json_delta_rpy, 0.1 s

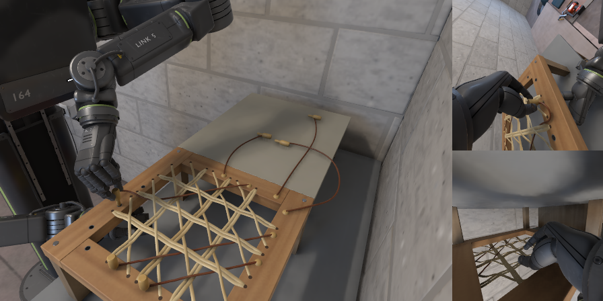R 437 -92 841, 80 -16 57, 45 79 -41, 6, tips 12 26 105, 13 53 105, 5 36 62, -9 34 56, -18 33 50. L 393 -95 924, 37 13 -92, -29 96 2, 3, tips 13 -28 105, 14 -49 106, 5 -38 53, -9 -36 47, -18 -35 43. Base. Camera 731 -315 1261, -39 73 -56, 87 49 3

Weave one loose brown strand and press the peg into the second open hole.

{"left": {"position": {"x": 0.4, "y": -0.2, "z": -0.7}, "rotation": {"roll": -1.1, "pitch": 3.2, "yaw": 0.2}, "grip": 0.01}}
